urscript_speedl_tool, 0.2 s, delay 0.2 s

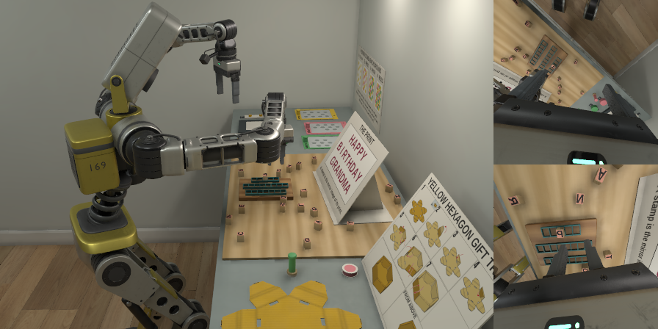R 79 684 1466, -1 100 0, 99 0 13, 32. L -76 465 1525, 0 100 0, -46 0 89, 110. Base. Camera 790, -1 43 90, 100 3 0

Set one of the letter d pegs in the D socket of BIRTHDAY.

speedl(in_tool([0.000, 0.000, 0.000, 0.00, 0.00, 0.00]), a=5) # right
rq_move(180) # right
speedl(in_tool([0.000, 0.000, 0.000, 0.00, 0.00, 0.00]), a=5) # left
rq_move(0) # left
set_base([0.000, 0.000, -0.49])
